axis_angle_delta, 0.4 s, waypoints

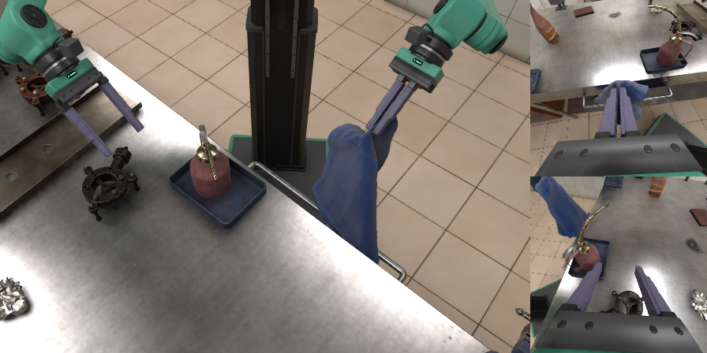R 490 -257 1045, 41 62 -67, 83 -55 0, 62. L 431 189 1038, 57 -51 -65, -67 -74 0, 4. Camera 1001 34 1665, -58 -5 -81, -7 100 -1

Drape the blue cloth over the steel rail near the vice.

right position: 0.0 0.0 0.0
left position: 0.5 -0.5 0.0; rotation: -0.14 -0.04 -0.99 0.2; gripper: 0.2
